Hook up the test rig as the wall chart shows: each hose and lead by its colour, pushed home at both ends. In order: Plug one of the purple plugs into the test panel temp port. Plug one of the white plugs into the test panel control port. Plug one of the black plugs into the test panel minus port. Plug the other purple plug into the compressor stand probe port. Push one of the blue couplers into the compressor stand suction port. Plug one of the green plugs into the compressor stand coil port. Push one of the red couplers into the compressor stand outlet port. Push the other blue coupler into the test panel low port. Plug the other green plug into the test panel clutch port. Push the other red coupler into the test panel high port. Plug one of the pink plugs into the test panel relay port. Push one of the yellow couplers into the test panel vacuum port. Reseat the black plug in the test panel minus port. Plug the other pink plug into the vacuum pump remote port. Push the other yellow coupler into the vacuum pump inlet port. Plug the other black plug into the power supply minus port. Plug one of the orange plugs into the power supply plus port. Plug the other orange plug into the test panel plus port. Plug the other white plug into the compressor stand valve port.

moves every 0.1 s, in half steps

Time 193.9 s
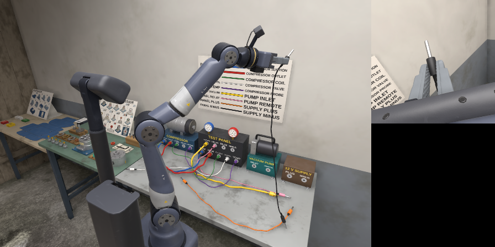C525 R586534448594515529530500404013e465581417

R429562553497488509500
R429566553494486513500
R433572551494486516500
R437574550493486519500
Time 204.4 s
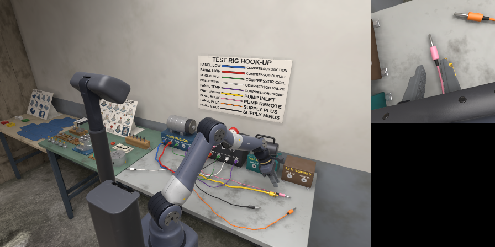C525 R611693476543587475450500413027e523601451

R518538488
R518534488
R517532489
R513526491
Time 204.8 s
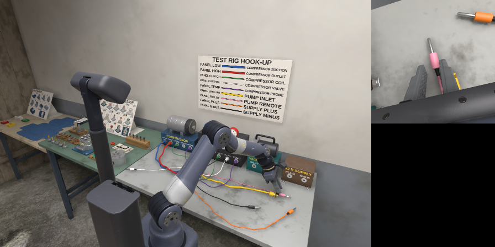C525 R616702474543587475450500413023e527605452

R510520494
R507514493
R504510495
R502506496
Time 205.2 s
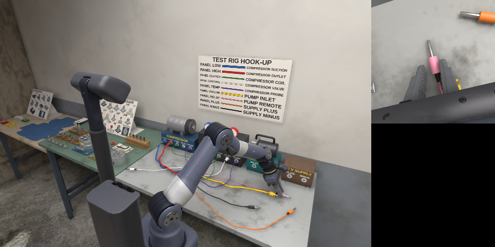C525 R617705473543587475450500413023e530607452

hold
R502500499
R500500500499500498477
hold
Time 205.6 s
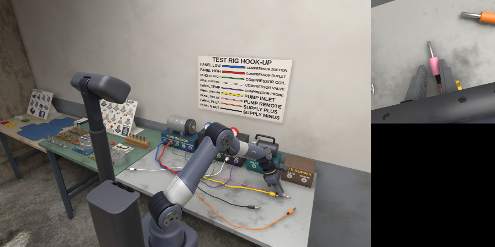C525 R617706473543586475450500413017e530608452

hold
R499498498
hold
hold
R495478503500498500500
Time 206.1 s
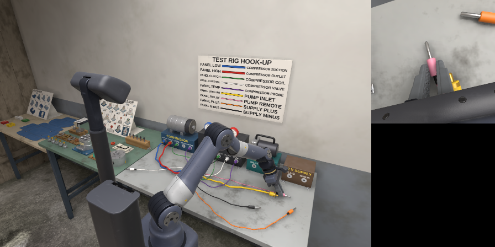C525 R617706473543586475451499413013e530608452

R493462507500492500500
R490462511502480499500
R489472512500468500500
R486478516500462500500
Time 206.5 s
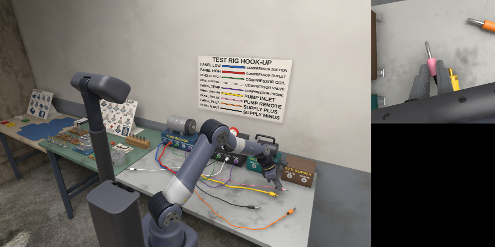C525 R615698476547586483467500406013e525603450

R486482519500462500500
R485484521500462500500
R485488521501462502500
R485490521501462502500
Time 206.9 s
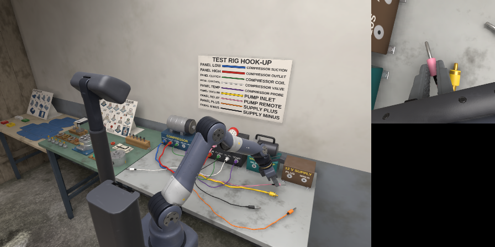C525 R613696480550587497495500400013e521599447

R485492524502462499500
R485492524502462499500
R485496524500462500500
R486496526500462500500
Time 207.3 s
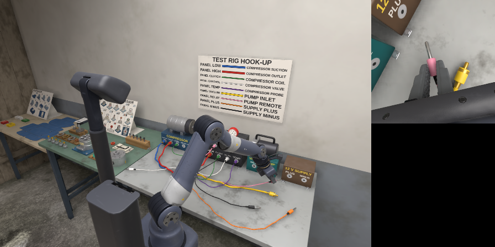C525 R610695485549587510520500402013e519596445

R486498526500462500500
R487498525500462500500
R487500525500462500500
R488502526500462500500
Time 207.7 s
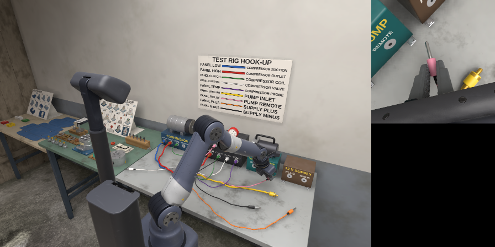C525 R607694491544587523547500411013e519596444

R488502526500462500500
R491504527502462499500
R493504526502462499500
R496506527500462500500
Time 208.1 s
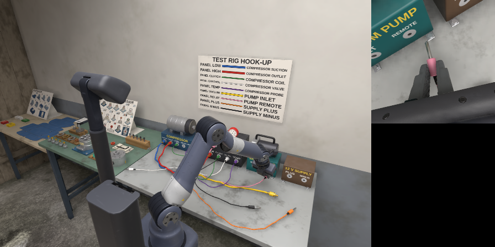C525 R605696498535586536572500430013e521597444

R497508528500462500500
R500508526500470500500
R503508519500482500500
R502504511500490500500
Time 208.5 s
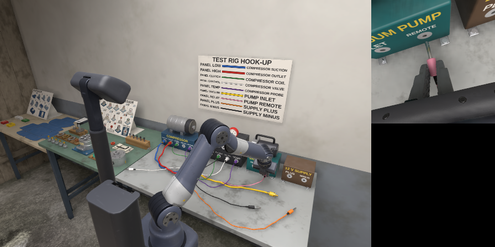C525 R606698503527586542584500445013e525601446

R499500503
hold
hold
R500498500
R504500502
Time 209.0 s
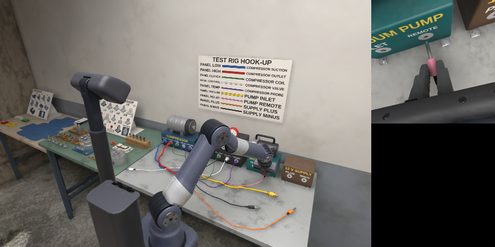C525 R606698503527586542584500446013e525601446

R505500504
R503500505
R503498505
R504498507
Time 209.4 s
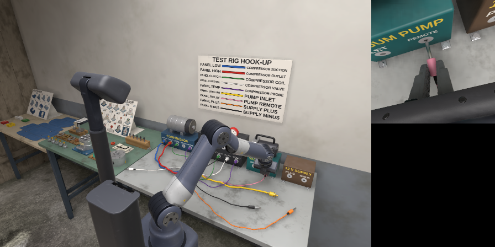C525 R607698505527586542584500446013e526602447

R505498508
R504498507
R504498507
R505498508
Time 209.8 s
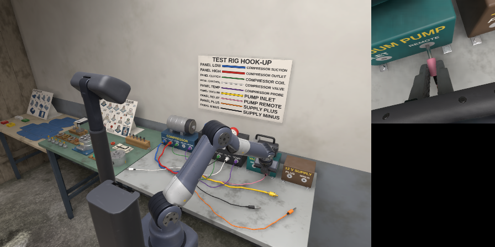C525 R608698506527587542584500446013e527603448

R505498508
R505498508
R506498510
R508498512
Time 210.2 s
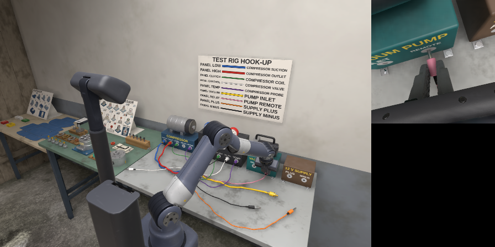C525 R609698508527587542584500446013e528605449

R506498510
R506498510
R508498512
R510500515
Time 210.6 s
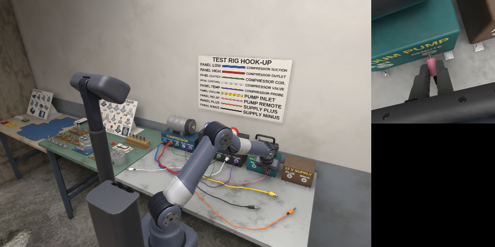C525 R610698509526587541584501446013e529605450

R511500517
R511500517
R509498513
R508498512
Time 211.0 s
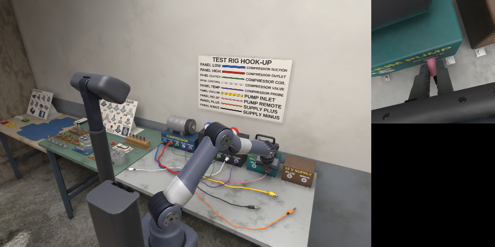C525 R611698511526587542584501446013e530607451

R504498507
R502498503
R499498498
hold
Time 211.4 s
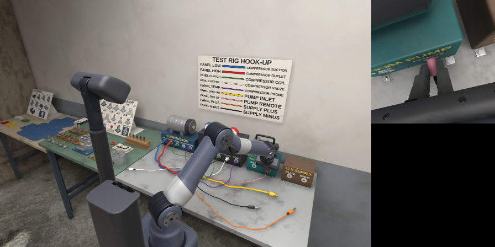C525 R611698511527587542584500446013e530607451

R499498498
hold
hold
R499498498500500500516
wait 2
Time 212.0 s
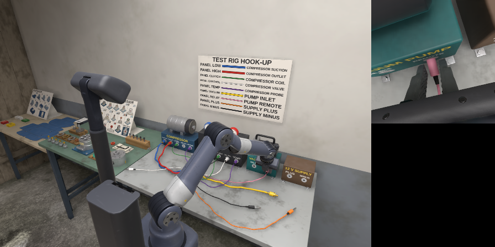C525 R611698511527587542584500446027e530606451

hold
R496492493
R489472483
R484460475500506500500
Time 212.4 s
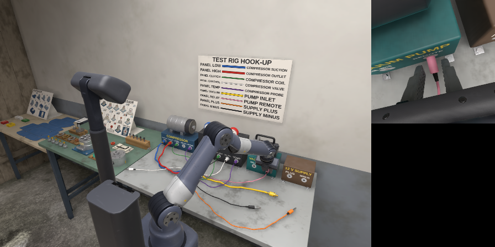C525 R610696510527587542584500446029e528605449

R483464473500520500500
R485474474500532500506
R487478475500538500500
R485482474500538500500
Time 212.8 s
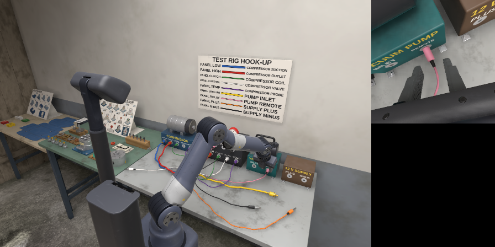C525 R607689504535587536571500430035e521598446

R484486475500538500500
R485486474500538500500
R484486472500538500500
R486488471500536500500
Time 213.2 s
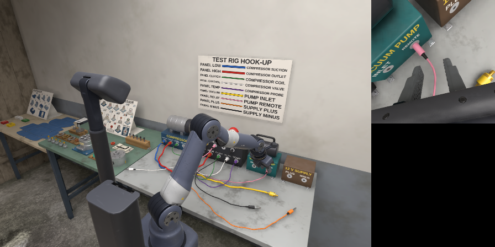C525 R604686499544587525549500413035e515594445

R486490471500538500500
R486494471498538501500
R486494471500538500500
R487496468500538500500
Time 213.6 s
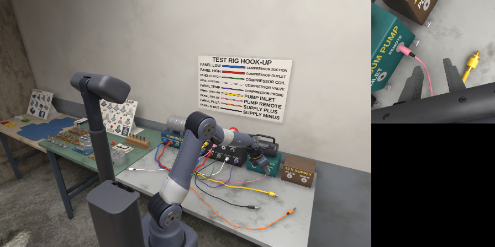C525 R601685492549587511522500403035e511592445

R487498468500538500500
R488500470500538500500
R488502470500538500500
R489506469500538500500
